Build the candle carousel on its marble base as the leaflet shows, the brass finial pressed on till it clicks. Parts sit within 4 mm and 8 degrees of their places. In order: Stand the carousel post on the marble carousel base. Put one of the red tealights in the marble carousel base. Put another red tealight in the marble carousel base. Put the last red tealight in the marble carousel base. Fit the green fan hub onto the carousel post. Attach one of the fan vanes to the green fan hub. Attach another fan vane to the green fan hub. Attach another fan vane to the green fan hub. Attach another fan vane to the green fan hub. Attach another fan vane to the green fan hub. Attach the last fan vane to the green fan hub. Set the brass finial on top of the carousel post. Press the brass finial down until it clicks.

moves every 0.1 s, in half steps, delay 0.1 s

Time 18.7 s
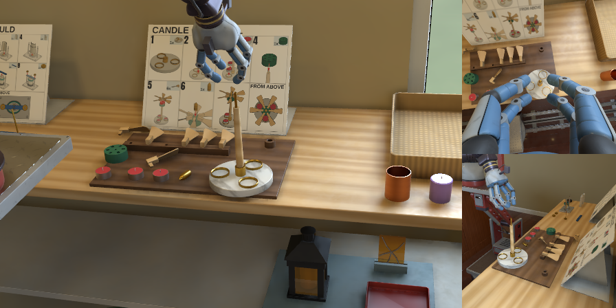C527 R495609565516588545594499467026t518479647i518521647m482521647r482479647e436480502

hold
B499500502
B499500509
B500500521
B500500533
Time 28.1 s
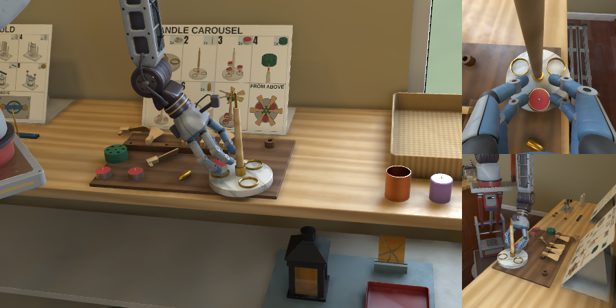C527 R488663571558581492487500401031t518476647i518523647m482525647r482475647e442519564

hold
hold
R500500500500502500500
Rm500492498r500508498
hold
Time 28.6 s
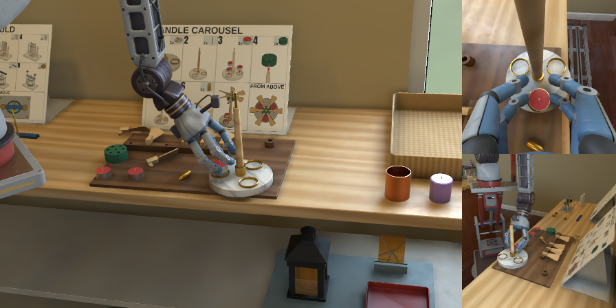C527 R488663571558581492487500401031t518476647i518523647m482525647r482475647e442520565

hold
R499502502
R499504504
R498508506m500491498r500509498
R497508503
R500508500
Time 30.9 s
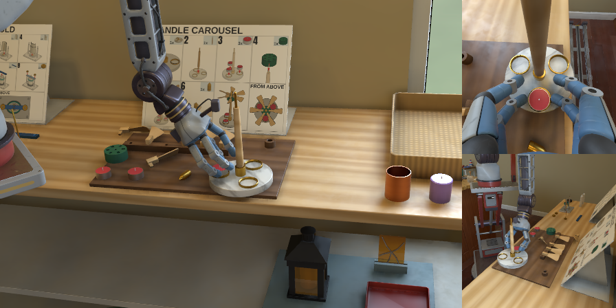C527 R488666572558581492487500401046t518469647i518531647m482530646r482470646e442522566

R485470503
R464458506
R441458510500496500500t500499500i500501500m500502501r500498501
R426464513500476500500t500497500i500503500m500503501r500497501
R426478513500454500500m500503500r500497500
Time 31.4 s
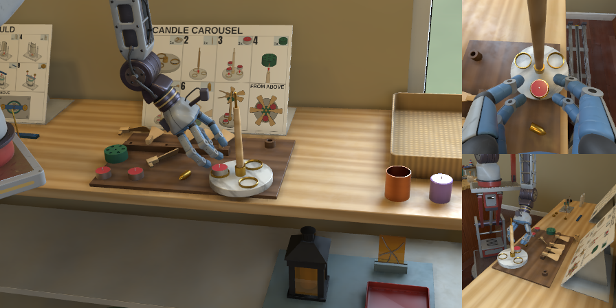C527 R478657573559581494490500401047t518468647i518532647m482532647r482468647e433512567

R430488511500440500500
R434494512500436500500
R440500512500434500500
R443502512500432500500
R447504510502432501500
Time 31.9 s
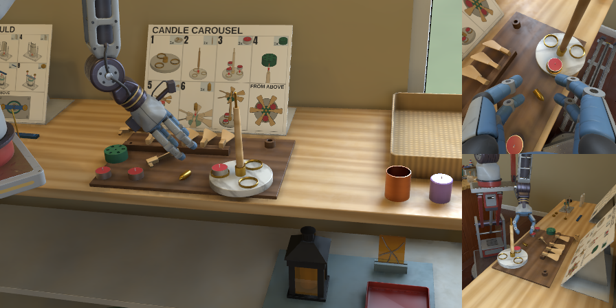C527 R462655577555581522538499407052t518466647i518534647m482534647r482466646e430510567

R450506510502432501500
R453510509499432502500
R453512509500432500500
R451516511502432501500
R450522512502432501500
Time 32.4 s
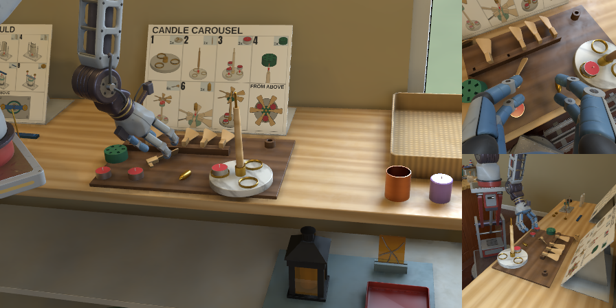C527 R446657581529581551587499451052t518466647i518534647m482534647r482466646e441514563

R450524512500436500500
R453524512500442500500
R461522512500458500500
R472516508500472503500
R485510505500486503500
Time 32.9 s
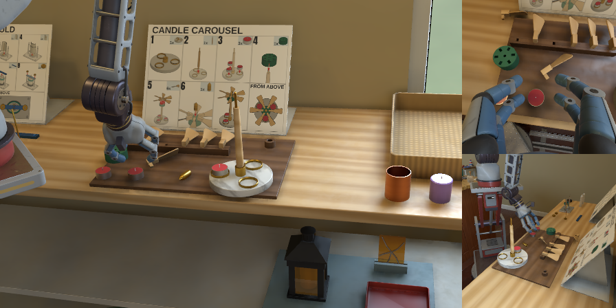C527 R433663584502581559600499497052t518466647i518534647m482534647r482466646e445520562

R496504502500494500500
hold
hold
hold
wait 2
R504516495t500503500i500496500m500497500r500503500
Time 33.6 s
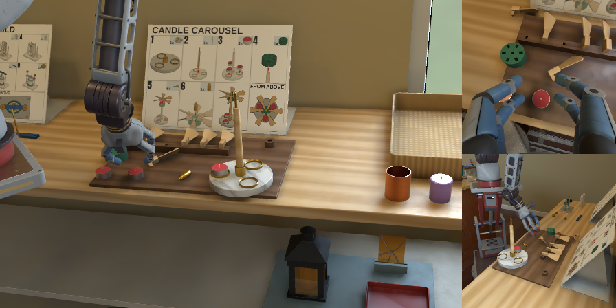C527 R432663585499581559600500501052t518466647i518534647m482534647r482466646e446520562

R507532495t500504499i500495499m500495499r500505499
R507538498t500501500i500499500m500499500r500501500
R503532503t500501500i500498500m500499500r500501500
R502520501t500504499i500493499m500494499r500506499
Rt500501500i500499500m500499500r500501500
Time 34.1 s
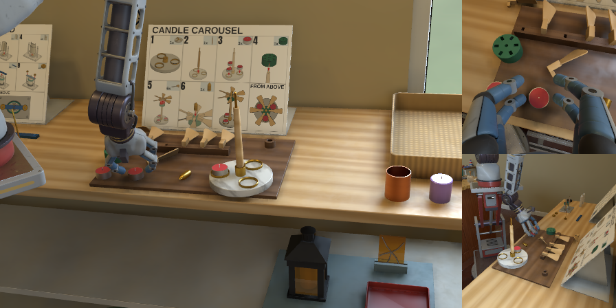C527 R433670584499581559600500501047t518469647i518531647m482531646r482469646e449528563

hold
Rt500500501i500499501m500500501r500500501
Rt500504500i500495500m500496500r500504500
Rt500505500r500504500
Rt500505500m500495500r500505500
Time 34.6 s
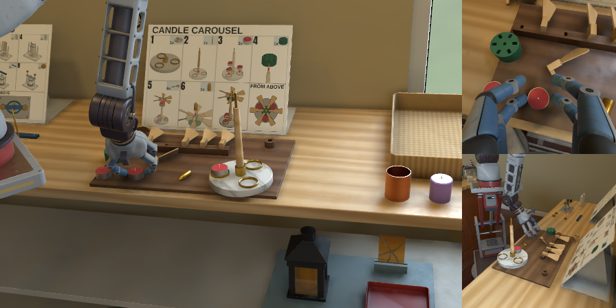C527 R433671584499581559600500501037t518473647i518526647m482527647r482473646e449529564

Rt500503499i500495499m500495499r500504499
Rt500505499i500490498m500491498r500509498
Rt500507497i500487496m500487496r500513496
Rt500506498
Rt500497501i500508502m500499500r500501500
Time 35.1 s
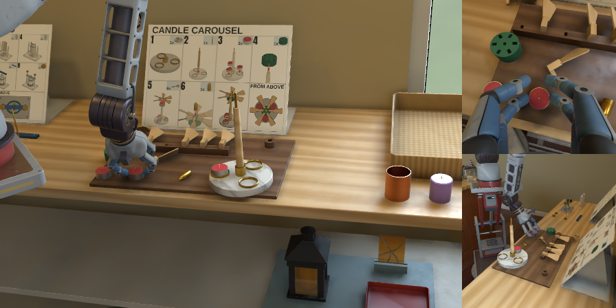C527 R433671584499581559600500501014t518482644i518512643m482524646r482476646e449529564

Rr500501501
Rt500495502m500499501r500502501
R500496500m500498500
R500482500m500497500r500504500
R503466497
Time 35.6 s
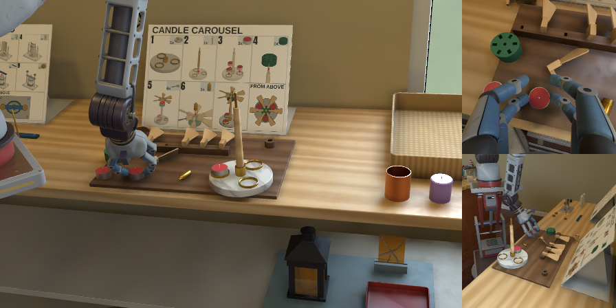C527 R433670584499581559600500501031t518477646i518523646m482526647r482475647e449528564

R523462485500498500500m500496499r500504499
R547466472500494500500
R576472454500490500500m500495499
R593478443500488500500r500504498
R606482438500484500500m500495499r500505498
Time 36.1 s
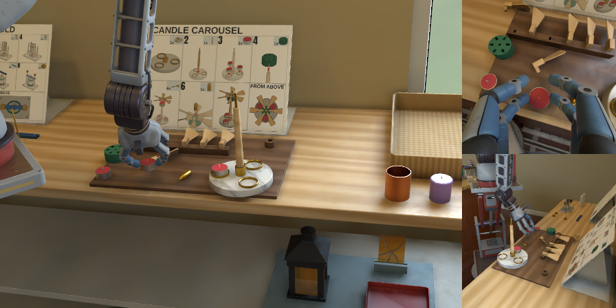C527 R447661575496581559600500507031t518476646i518523646m482525647r482475647e459517544

R607482439500482500500m500495499
R609482438499482502500m500494499
R609484440499480502500r500505499
R611486444500480500500m500494498
R611490447500480500500r500506499
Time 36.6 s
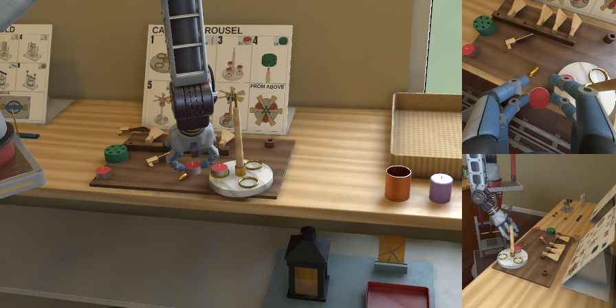C527 R475657560486581557597500524031t518476646i518523646m482525647r482475647e469513519

R613496457500482500500m500494498
R611504474498484499500m500494498
R589518507498488499500m500493498r500507498
R560530535
R523532544500498500500
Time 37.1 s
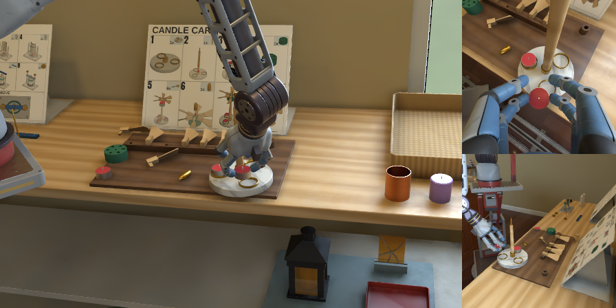C527 R500660557479581555594500535031t518476646i518523646m482524647r482475647e475523513

R501526533r500508498
R494514519
R496506507
R499500502
Rm500492498
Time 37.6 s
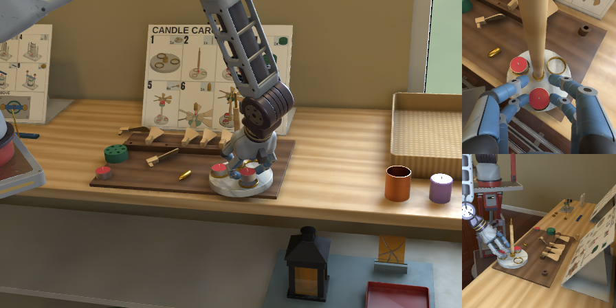C527 R500663562479581555593500536031t518476646i518523646m482524647r482475647e476526517

Rr500509498
R500500500
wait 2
R500502500
R500506497m500491498r500510497
R501510496
R503510497
R501510498
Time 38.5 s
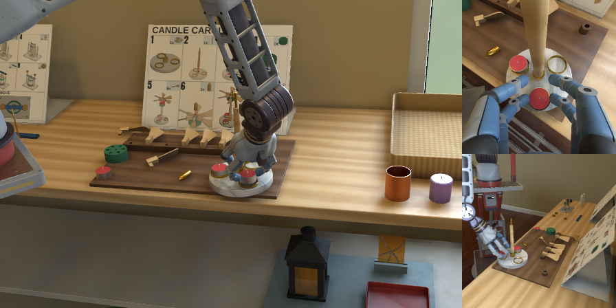C527 R500665561479581555594500535031t518476646i518523646m482525647r482476647e476527517

R500508500
R500508500m500490498r500510498
hold
R500504500
hold
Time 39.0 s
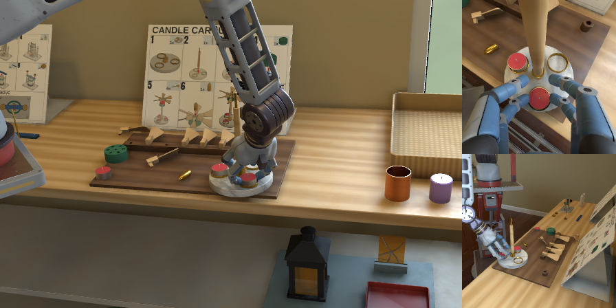C527 R500667561479581555594500535031t518476646i518523646m482524647r482476647e477529517

R500502500m500489498r500511497
R500500500
hold
Rm500489497
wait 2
Rr500512497
Rt500497500i500503500m500492497r500509497
R500498500t500494500i500507500m500496497r500504497
Rt500493500i500508500m500499497r500502497
Rm500500498r500500498
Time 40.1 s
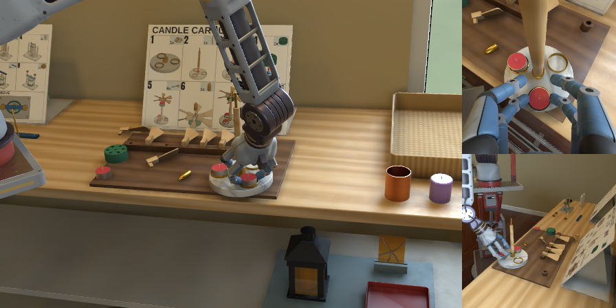C527 R500666561479581555594500535042t518471646i518529647m482525646r482475645e477529517

Rm500501499r500499499
Ri500501500m500501500r500498500
Rm500502500r500498501
Rm500504501r500496501
Rm500504501r500496501
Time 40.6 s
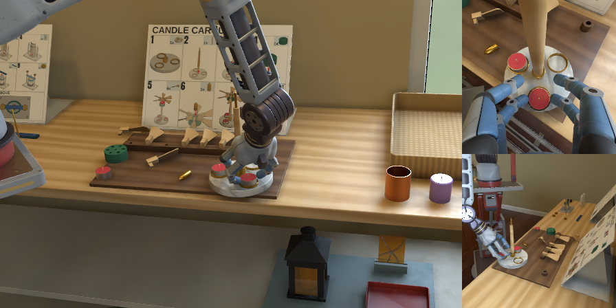C527 R500666561479581555594500535047t518469646i518532647m482527645r482473645e477529517

R500494497m500503501
R502480491m500502501r500498501
R505464478t500497500i500502500m500504501r500496501
R508456460
R491460453500498500500i500502500
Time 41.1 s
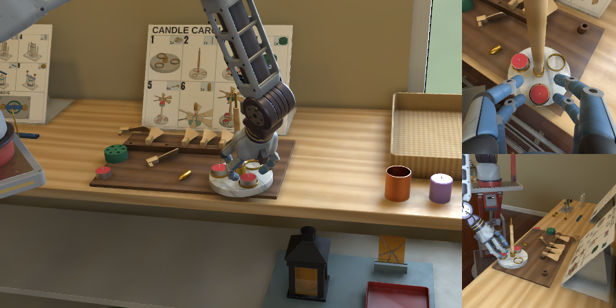C527 R501660557480581555594499535050t518467646i518533647m482533647r482467647e476524513

R446476465
R406492490499496502500
R387500512
R386502526500496500500
R386500535500496500500
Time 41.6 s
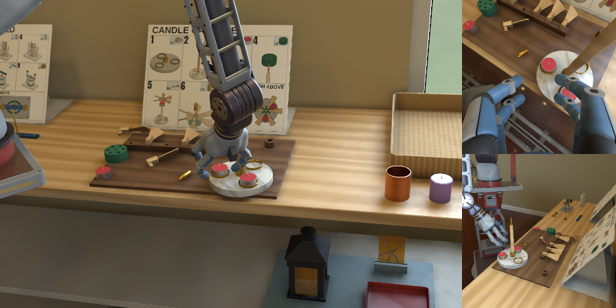C527 R479657555478581554593500538052t518466646i518534647m482534647r482466647e471515515

R388500541500494500500
R389500547500494500500
R392500550500494503500
R393498551500494503500
R393500551
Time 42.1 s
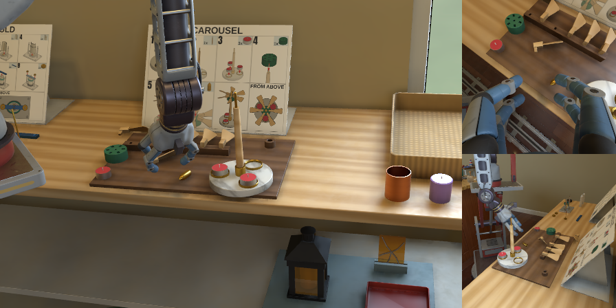C527 R450657567475581553591500542052t518466646i518534647m482534647r482466647e463512532

R392502553500496500500
R394504554500496500500
R395506555500496500500
R398512552502496501500
R406520549
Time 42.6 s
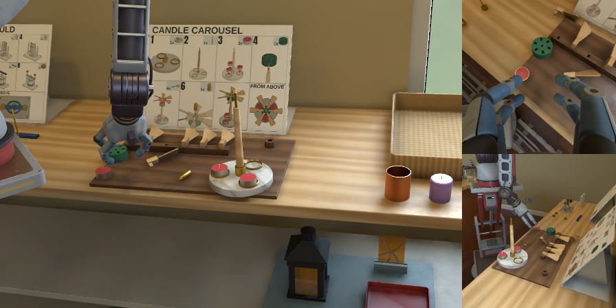C527 R422658581473581552589500545052t518466646i518534647m482534647r482466647e447514556

R424526540
R450524528
R471518515
R486510507
R495504503500498500500
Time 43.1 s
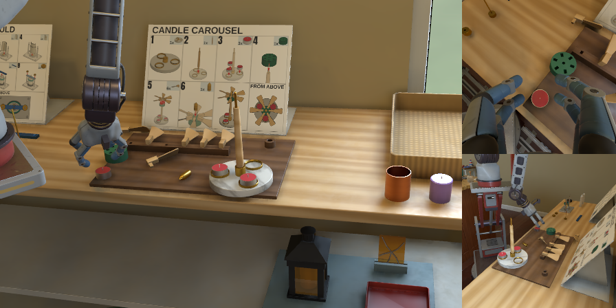C527 R410664587473581552589501545052t518466646i518534647m482534647r482466647e438520569

hold
hold
hold
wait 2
R505516497t500503500i500497500m500497500r500503500
R508530494t500502500
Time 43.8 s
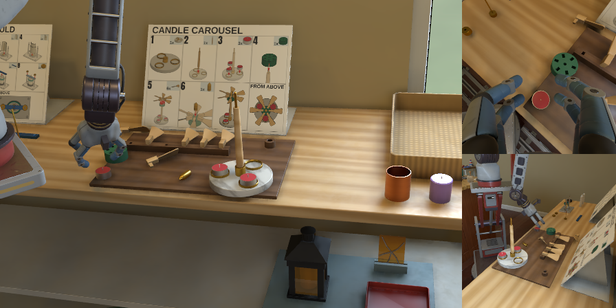C527 R410665587473581552589500546051t518467646i518533647m482533647r482467647e438521569

R505536497t500506499i500491498m500491498r500509498
R500532500t500502500i500499500m500498500r500502500
R500520500
hold
hold
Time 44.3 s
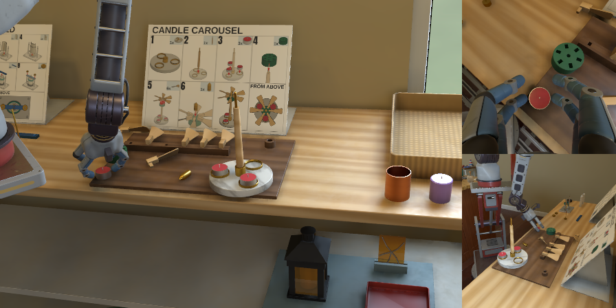C527 R411671587472581552589501546045t518470646i518530646m482530647r482470647e441528570

Rt500501500i500498500m500498500r500502500
Rt500505500i500495500m500495500r500505500
Rm500495500r500505500
Rt500505500i500495500m500496500r500504500
Rt500502500m500496499r500504499
Rt500504499i500492498m500491497r500509497
Rt500507498i500489497m500486496r500514496
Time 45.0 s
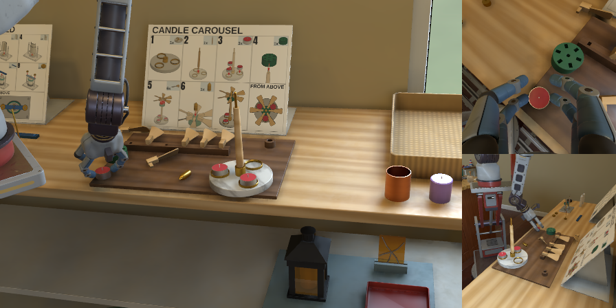C527 R411671587472581552589501546032t518476646i518524646m482525647r482475647e441528570

Rt500506498i500490497
Rt500497501i500505501m500499500r500501500
Rt500495502i500508503
Rm500498500
R500498500i500503501r500503500
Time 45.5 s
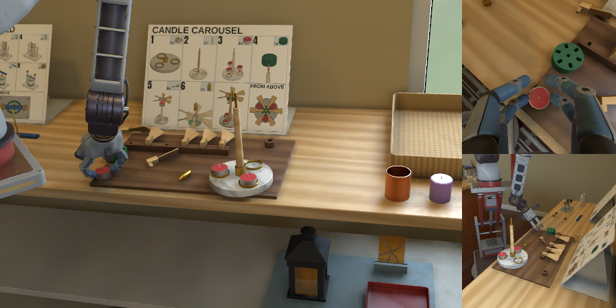C527 R411671587472581552589501546029t518477646i518522646m482526647r482475647e441528570

R502482501m500497500
R504466501500500497500m500496500
R522460505498492487500r500504500
R542466512497482476500
R562472516493470462500m500496499r500505499
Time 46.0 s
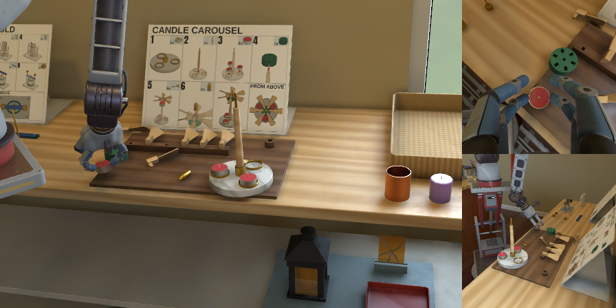C527 R414665587475583550587496550031t518477647i518523647m482525647r482475647e438518567

R574478518488462453500m500495499
R574482521483456452500m500495498
R573484523479452453500r500505498
R568486522474448457500m500494498
R565486519473446461500r500506498
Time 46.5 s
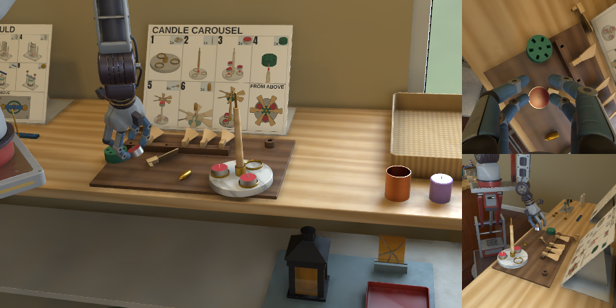C527 R431660591493593536560475576031t518477647i518523647m482525647r482475647e432508564

R560488519472444465500
R558488518469444468500
R557488520467446474500m500494498r500507498
R556488521466448479500m500493498
R559488524460448485500
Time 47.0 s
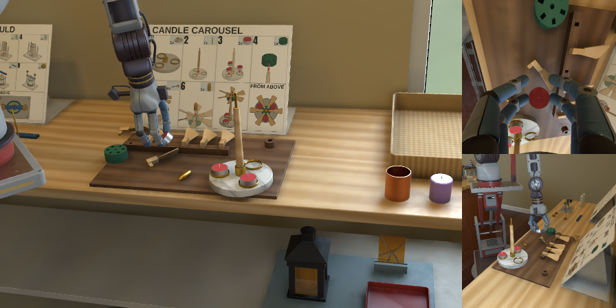C527 R449657596512599509504490599031t518477647i518523647m482525647r482475647e427505566

R569488524457448489500r500507498
R580490521452452498500
R586492516449454507500m500492498r500508498
R594498504451458521500
R597502491453464534500
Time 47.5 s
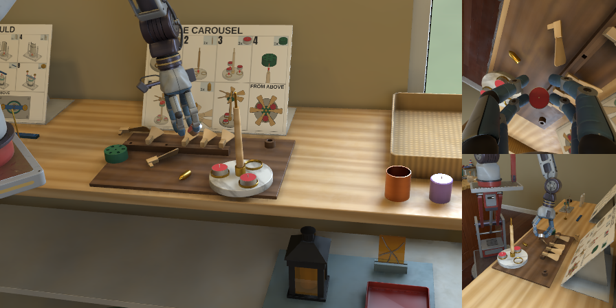C527 R469654600516596475461529587031t518477647i518523647m482525647r482475647e433518571

R597508475461470546500
R596512464470474556500m500491498
R596516453483478559500r500509498
R592520447495484559500
R582522441504488551500
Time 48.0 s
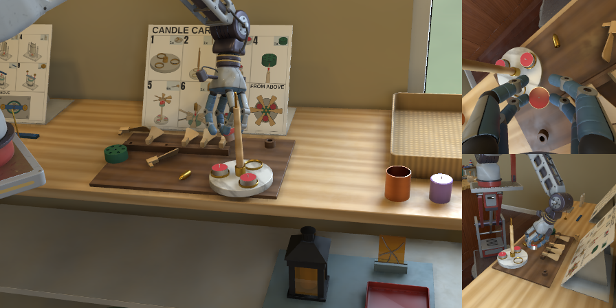C527 R493656591483586451428523566031t518477647i518523647m482525647r482475647e455549566

R566530438509492539500
R538530446508496525500m500490498
R508528460r500510498
R491518477
R492508488
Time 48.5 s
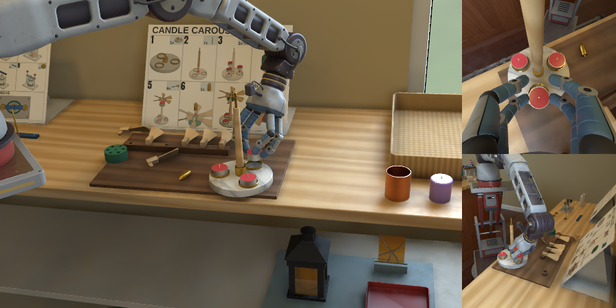C527 R503663578463581454422500563031t518477647i518523647m482524647r482475647e464561557

hold
R500502500
Rm500489497r500511497
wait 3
R500502500
R500504503
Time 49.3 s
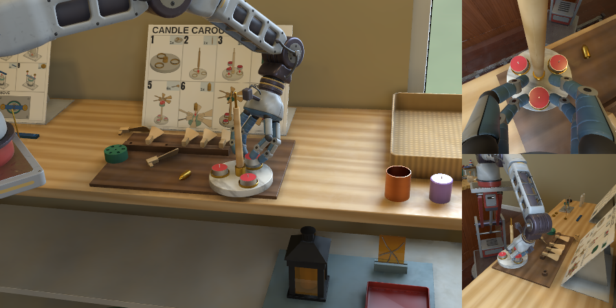C527 R503664577464581454422501563031t518477647i518523647m482525647r482475647e464561557

R502506504m500488497r500512497
R500508503
R500508500
R500508500r500512496
hold
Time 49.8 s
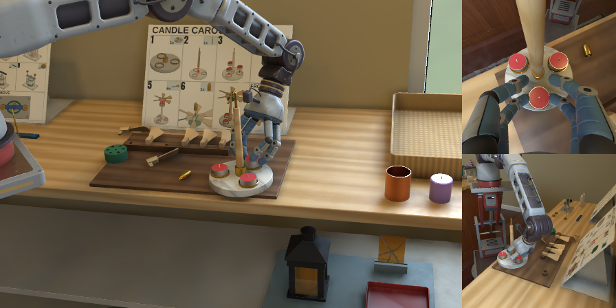C527 R503665578464581454422501563031t518477647i518523647m482524647r482476647e464563557

R500504500m500488496
R500504500m500487496
Rr500512496
R500502500
Rr500513496
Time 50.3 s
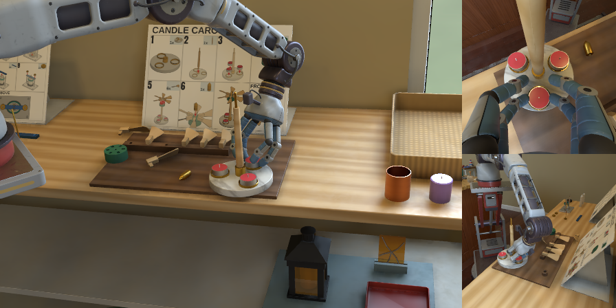C527 R503666578464581454422501563031t518477647i518523647m482524647r482476647e464564557

hold
Rm500487496
hold
R500500500t500496500i500504500m500491497r500510497
R500498500t500493500i500507500m500495497r500505497
Rt500493500i500507500m500497497r500503498
Ri500505500m500498498r500502498
Rm500499499r500501499
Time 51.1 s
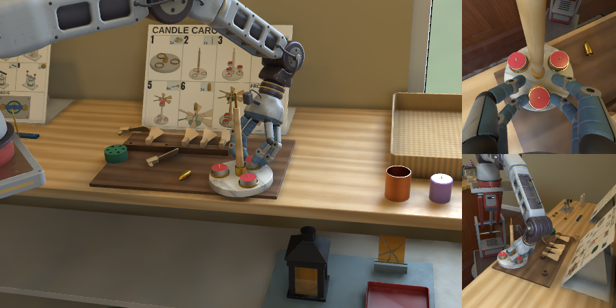C527 R503666578464581454422501563044t518470647i518530647m482525645r482475646e464564557

Rm500500499r500500499
Rm500501500r500499500
Rm500502500r500498500
Rm500503501r500497501
Rm500504501r500496501
